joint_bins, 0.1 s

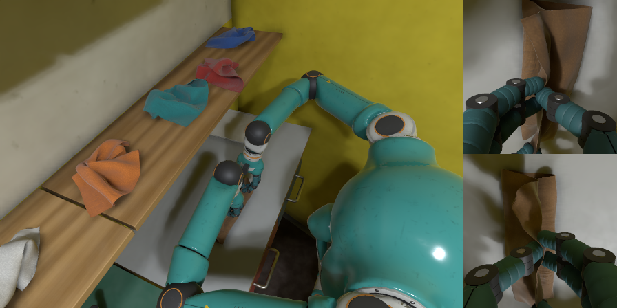R joints 84 63 -65 124 78 -81 -98, 427 -131 907, 17 12 -98, -99 5 -16, 0, tips 0 -4 147, 12 6 148, -12 6 147. L joints 87 34 -62 108 -109 91 84, 437 -25 908, 16 -16 -98, 99 -5 16, 0, tips 0 5 146, 12 -4 147, -12 -4 148. Torso joints 451. Base. Camera 173 393 1659, 34 -61 -71, -91 -42 -7

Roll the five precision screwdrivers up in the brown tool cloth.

126 128 128 127 132 128 127 0 128 128 128 128 128 128 128 128 128 126 127 128 127 131 128 128 0 128 128 128 128 128 128 128 128 128 128 128 128 128
